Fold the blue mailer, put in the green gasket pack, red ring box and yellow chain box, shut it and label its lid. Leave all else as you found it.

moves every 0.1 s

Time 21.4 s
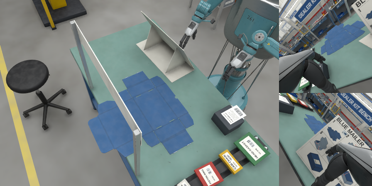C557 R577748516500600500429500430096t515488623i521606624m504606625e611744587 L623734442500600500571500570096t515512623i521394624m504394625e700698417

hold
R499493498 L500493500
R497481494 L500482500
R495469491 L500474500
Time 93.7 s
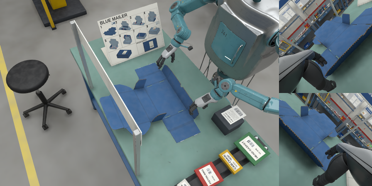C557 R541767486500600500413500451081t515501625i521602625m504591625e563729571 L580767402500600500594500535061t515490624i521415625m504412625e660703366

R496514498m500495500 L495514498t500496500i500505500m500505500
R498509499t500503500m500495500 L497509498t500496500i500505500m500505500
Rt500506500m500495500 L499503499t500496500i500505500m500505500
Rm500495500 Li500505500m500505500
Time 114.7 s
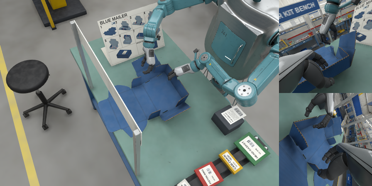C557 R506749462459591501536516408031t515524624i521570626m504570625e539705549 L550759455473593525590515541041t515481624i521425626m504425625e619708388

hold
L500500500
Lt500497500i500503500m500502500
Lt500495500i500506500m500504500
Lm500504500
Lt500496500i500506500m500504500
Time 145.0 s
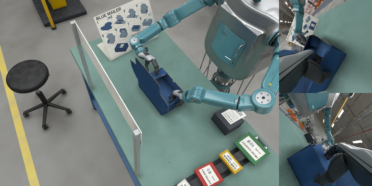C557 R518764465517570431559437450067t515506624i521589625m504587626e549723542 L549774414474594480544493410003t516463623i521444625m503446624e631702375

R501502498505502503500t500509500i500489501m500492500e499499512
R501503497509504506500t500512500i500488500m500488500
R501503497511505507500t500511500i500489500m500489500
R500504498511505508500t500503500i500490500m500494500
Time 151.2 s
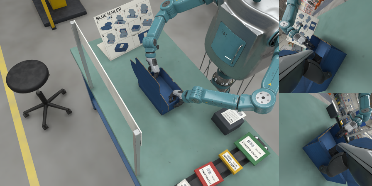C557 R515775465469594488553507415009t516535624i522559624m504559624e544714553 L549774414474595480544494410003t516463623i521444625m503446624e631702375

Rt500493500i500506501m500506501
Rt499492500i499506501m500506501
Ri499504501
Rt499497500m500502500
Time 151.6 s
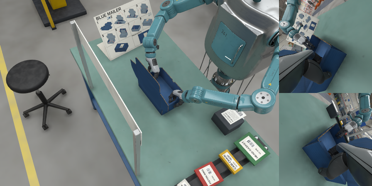C557 R515775465469594488553507415022t515528624i522565625m504565625e544714553 L549774414474595480544494410003t516463623i521444625m503446624e631702375

Rt500500501
Ri500501500
hold
hold
R494499497493500509500
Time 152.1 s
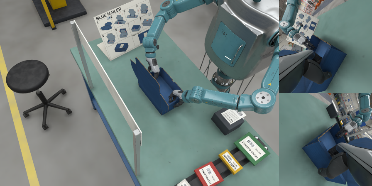C557 R515775465469594488553507415023t515528625i521566625m504566625e544714553 L549774414474595480544494410003t516463623i521444625m503446624e631702375

R489498494487500517500e505504517
R489499494485500521500
R489501494485500521500
R490504494485500521500
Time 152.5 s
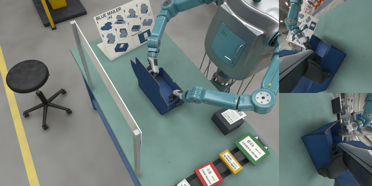C557 R511774462448581473551505414023t515528625i521566625m504566625e548717559 L549774414474595480544494410003t516463623i521444625m503446624e631702375

R492505494486500521500
R496503497491500513500
R499501499497500505500
hold
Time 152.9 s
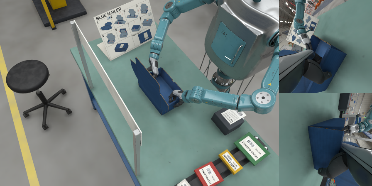C557 R507774460431562462550503414023t515528625i521566625m504566625e552722562 L549774414474595480544494410003t516463623i521444625m503446624e631702375

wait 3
R501501500
hold
hold
Lt497472486i498519490
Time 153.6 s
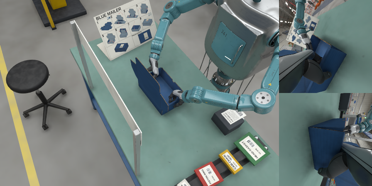C557 R507774460431562462550503414023t515528625i521566625m504566625e552722562 L549774414474595480544494410003t516463623i521444625m503446624e631702375

hold
hold
Rt500506499i500496500m500495500 Li495517492
hold
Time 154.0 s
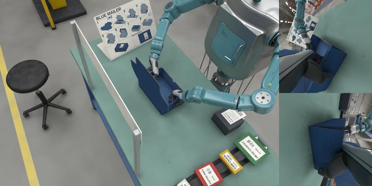C557 R507774460431562462550504414022t515529625i521566625m504565625e552722562 L549774414474594480544494411003t517464623i524445624m504446624e631702375

Rt500505500i500496500m500495500
Rt500503500i500496500m500495500 Li499519491
Rt500503500i500496500m500495500 Lt498474488i500518492
Rt500504500i500496500m500495500 Lt497481492i501513494m501508496
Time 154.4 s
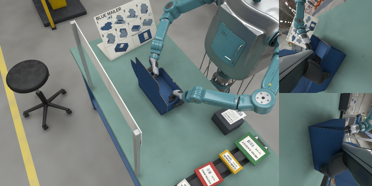C557 R507774460431562462550503414010t515534624i521560625m504558625e552722562 L549774414474595480544493410003t514463623i519444624m503446624e631702375

Rt500504500i500496500m500495500
Rt500499500i500496500m500500499 Lt498478491i498514494m501509496
Ri500495500m500500499 Lt499474488i499517492m501510495
Rt500503499i500499500m500498499 Lt500471486i499519491m502511494
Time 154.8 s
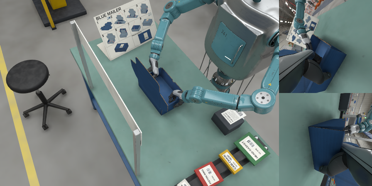C557 R507774460431562462550503414008t515534625i522557626m504557625e552722562 L549774414474595480544494410003t514463623i520444624m503446624e631702375

Rt501513497i499495498m500495499
Rt502521493i499490495m501492497 Lt499475489i499517493m501510495
Rt502525490i499486493m501491496 Lt498471486i495517492
Rt502523491i499486494m501490496
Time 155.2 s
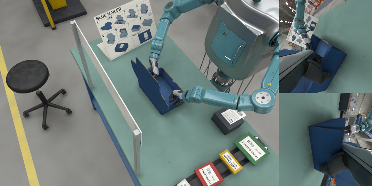C557 R507774460431562462550504414004t515537624i522556625m504556625e552722562 L549774414474594480544494410003t516464623i523445625m505446624e631702375

Li496518491
Li494517492
hold
Lt498469485
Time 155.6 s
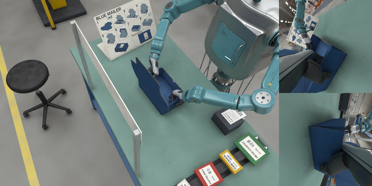C557 R507774460431562462550504414004t515537624i522556625m504556626e552722562 L549774414474594480544494411003t516464623i523445625m504446624e631702375

Lt500470486i496518491
Lt500485494i499510496m501505497
Lt501500500i501500500m500501500
Lt500501500i501499500m500499500
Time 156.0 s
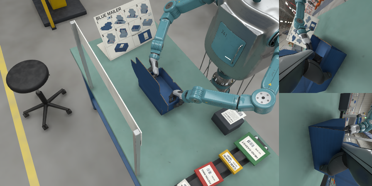C557 R507774460431562462550504414004t515537624i522556625m504556626e552722562 L549774414474595480544494410006t516465623i523443625m504445624e631702375

Lt500501500i501499500m500499500
Lt500501500i500498500m500498500
Lt500502500i500498500m500497500
Lt499508500i500492500m500490500
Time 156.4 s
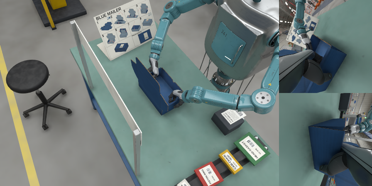C557 R507774460431562462550504414004t515537624i522556625m504556626e552722562 L549774414474595480544493410011t516467624i523441625m504442624e631702375

Li498492500
Lt500505501m500493501
Lt500501501i498498501
Rm500490495
hold
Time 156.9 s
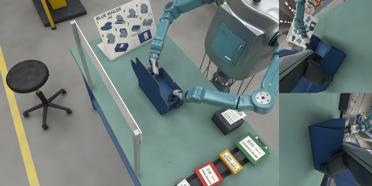C557 R507774460431562462550504414004t515537624i522556625m504556626e552722562 L549774414474595480544493410024t515473625i521433626m504434625e631702375

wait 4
L500499500
hold
hold
hold
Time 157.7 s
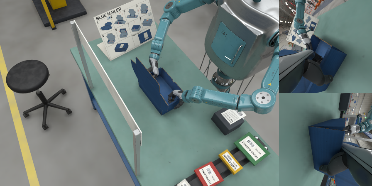C557 R507774460431562462550504414004t515537624i522555625m504555625e552722562 L549774414474595480544493410024t515473625i521434626m504434625e631702375

L495501496495495508500
L490501492491491517500
L488501493489492522500
L488502494488494523500
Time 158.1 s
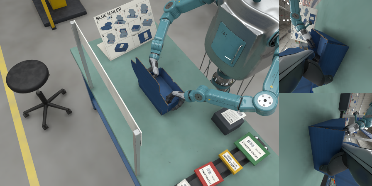C557 R507774460431562462550504414004t515537624i522555625m504555625e552722562 L544774411455583466554494416024t515473625i521434626m504434625e635705375

L489503494487496524500
L491505493487498523500
L495504495490500515500
L498502498495500506500
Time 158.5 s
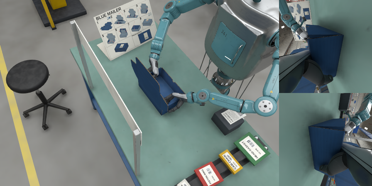C557 R507774460431562462550504414004t515537624i522555625m504555625e552722562 L540775408437563454557496418024t515473625i521434626m504434625e644720379

Ri499488495m501489494
hold
Lt500496500i500504499m500502500
Lt500494500i500507500m500505500
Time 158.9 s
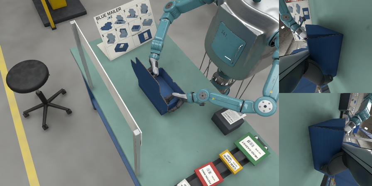C557 R507774460431562462550504414004t515537624i522555625m504555625e552722562 L540775409437562453557496418021t515471625i521436626m504435625e644721380

Lt500494500
Lt500495500i500506500m500505500
Lt500495500i500507500m500505500
Lt500495500i500507500m500505500
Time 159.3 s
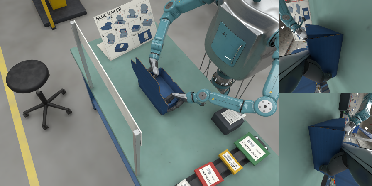C557 R507774460431562462550504414004t515537624i522555625m504555625e552722562 L540775409437562453557496418008t515465625i521442627m504441625e644721380

Lt500495500i500501499m500505500
Lt500500499m500505500
Lt500494498i499508498m500501499
Lt501485495i499514496m500504497
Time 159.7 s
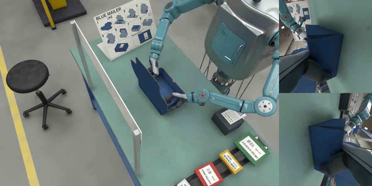C557 R507774460431562462550504414004t515537624i522555625m504555625e552722562 L540775409437562453557496418006t515465625i521444626m504443626e644721380

R500500500 Lt503477491i499519493m500506496
Lt503475490i498519492m501508496
hold
hold
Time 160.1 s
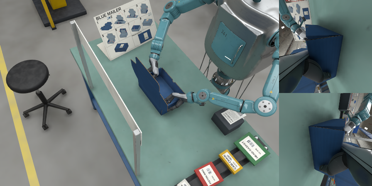C557 R507774460431562462550504414004t515537624i522555625m504555625e552722562 L540775409437562453557496418004t513463624i516445626m505444625e644721380

Li504519492m500506497
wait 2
R500503500499500501500 L500503499499500502500
R500505500 L501505499
R500508501499500502500 L501506500499500502500
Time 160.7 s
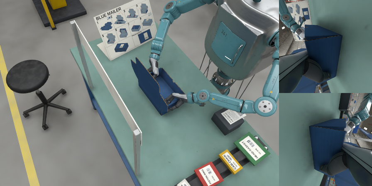C557 R507774460430561462550503414004t515537624i522555625m504555625e552723562 L540775409436561453557497418004t513464624i516445626m504444625e645722381

R500510501499500502500 L501508500498500502500
L501509499
L501509499499500501500
R500510501
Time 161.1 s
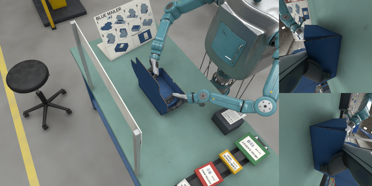C557 R507775460430560462550503413004t515537624i522555625m504555625e553723561 L540776409436560453557497418004t512464624i517445626m504444624e645723381

hold
R500510501499499502500t503523490i498487494m500492496
Rt503521492i498489495m500493497 Lt506477491i503518493m500505498
Rt502517494i499492497m501494498 Lt506482494i503515495m500503499
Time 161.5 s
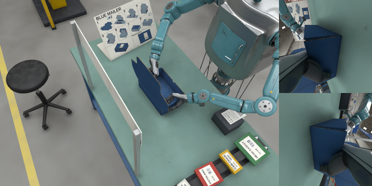C557 R507775460430560461550503413004t515536624i521555625m504555625e553723561 L540776409436561453557497418004t512464624i517445626m504444624e645723381

Rt502514496i500494498m501495498 Lt505485495i503513496m500502499
Rt502512496i500495498 Lt504487496i502511496m500502499
Rt502510497i500496498m500496498 Lt504488497i501509497m500501500
Rt501509498i500496499 L501509499t504489497i500508497
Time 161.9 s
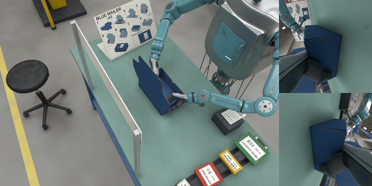C557 R507775459430560462550503413005t515536624i521556625m504556625e553723561 L540775409435560453557497418005t513465625i521445626m504444625e645723381

Rt501508498i500497499m500497499 Lt504490497i500507498
Rt501506498i500498499 Lt503492498i500505498m500501500
Rt500502499i500499499m500499499 Lt501497500i500502500m500500499
Rt500500499i500501500m500501500 Lt500501500i499500500m500499500
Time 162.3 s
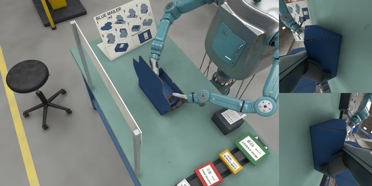C557 R507775459430560461550503413006t514535625i521556624m504556625e552723561 L540775409435560453557497418006t513465625i521445627m504444625e645723381

R500509502t500499500i500501500m500502500 Lt500501500i500499500m500498500
Rt500499500i500502500m500502500 Lt500502499i500499499m500498500
Rt500498500i500503500m500503500 Lt500502499i500494500m500497500
Rt501495500i500507500m500507500 Lt501505499i500489500m500494500
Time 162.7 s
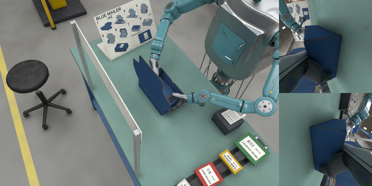C557 R507775459430561462550503413010t514533625i521558625m504558625e552723561 L540776409436561453557497418010t513468625i521445627m504441625e645723381

Rt501491500i500510501m500510500 Lt502509500i500482497m500489500
Rt501493500 Lt502507500i500484497m500491500
Rt500496500 Lt501504500i500493498m500495500
Lt501500500i500501500
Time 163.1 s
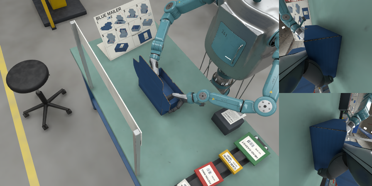C557 R507775459430561462550503413027t515525624i521568625m504568625e552723561 L540776409436561453557497418031t515475624i521428625m504431625e644723381

hold
hold
hold
R500509502 L501508499
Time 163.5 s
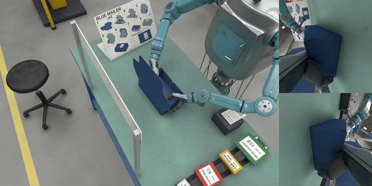C557 R507775459430561462550503413028t515525625i521568625m504568625e552723561 L540776409436561453557497418028t515475624i521432625m504431625e644722381

R499510502 L501510499
L500511498
R500511502 L501512498
L501512498
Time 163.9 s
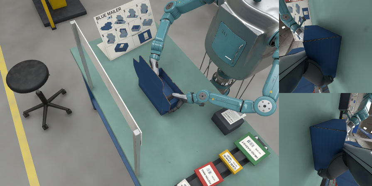C557 R508775459431561462550502413028t515525625i521568625m504568625e552723561 L540777409437562453557497418028t515475624i521432625m504431625e644723381

hold
R499510502
hold
R499509502499500503500 L500509497
R499503502500500501500 L500502497498500502500
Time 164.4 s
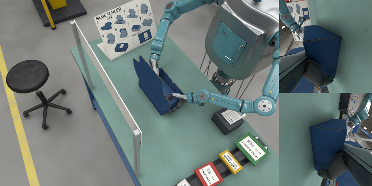C557 R508775459431561462550502413028t515525625i522568625m504568625e552723561 L540777409437562454557497418028t515475624i521432625m504431625e644722381

R499495502502499498500 L500494497500500499500
R500485502505499494500 L500485499503500496500
R503476502507500489500 L502477502506501492500
R506473503510500483500 L505473505510501485500
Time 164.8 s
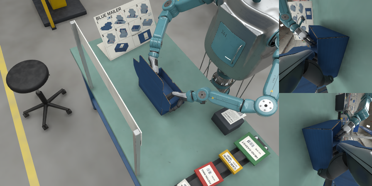C557 R508770461438571467551504414028t515525625i521568625m504568625e549718561 L541771409443569457557496418028t515475624i521432625m504431625e641715377

R507474505512500480500 L508473505513500480500
R508476506514499478500 L509475505515500477500
R509479506514499477500 L510478505517500476500
R508480505514500477500 L509479505517500476500
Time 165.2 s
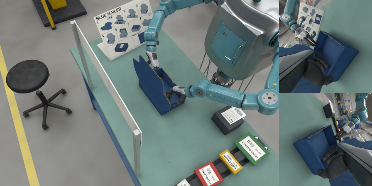C557 R513761464463591482552504415028t515525625i521568625m504568625e542709557 L545762411468591473556495417028t515475624i521432625m504431625e634697372

R508482505513500478500 L509481506516501478500
R505489503508500486500 L505487505511501486500
R502496501
R501500500501500499500
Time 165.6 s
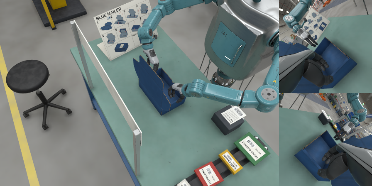C557 R516756466483598493553503415028t515525625i521568625m504568625e540706551 L548756414488598488554497416028t515475624i521432625m504431625e630693373

hold
hold
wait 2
Lt500502501i500497501
Lt500516502i501481500m500490501
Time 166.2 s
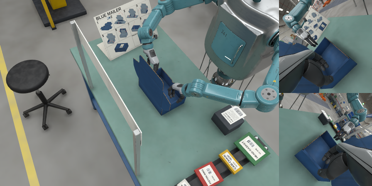C557 R516756465484598494553504415028t515525625i521568625m504568625e540705550 L548756414488598488554496416029t515475625i521431625m504431625e630693373

Lt500538497i501461495m500473499
Lt500552486i500453488m500450490
Lt499544482i500461485m500454486
Lt498527484i500474485m500465484
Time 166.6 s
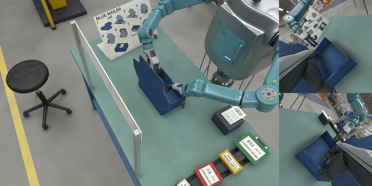C557 R516756465484598494553504415028t515525625i521568625m504568625e540706550 L548757414488598488554496416096t515525616i521383616m504386618e630693373

Lt500511491i500487491m500484490
Lt501504496
Lt501502498
R498497504499505497500t500502500i500499500m500499500 L512499492501494500500t500495504i500505504m500505504e513494492
